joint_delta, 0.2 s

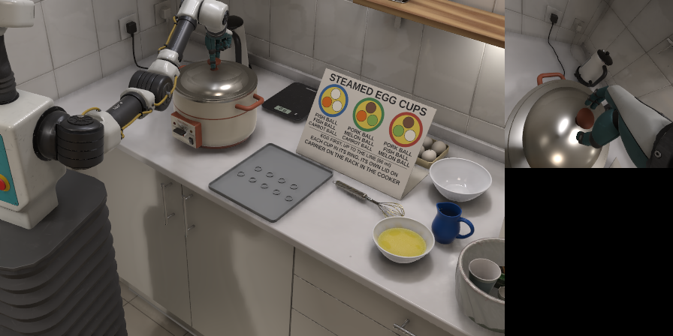R joints 78 -5 41 10 -83 -16, 724 -142 266, 0 0 -100, 92 38 0, 55, tips 15 12 125, 24 82 126, 6 82 126, -10 41 61, -22 40 55. Torso joints 407. Base. Camera -952 -1046 1236, 73 34 -59, 42 -91 0

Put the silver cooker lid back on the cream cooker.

R517499501500483505499t500501500i500500500m500501500r500500503l500500501 B500500500
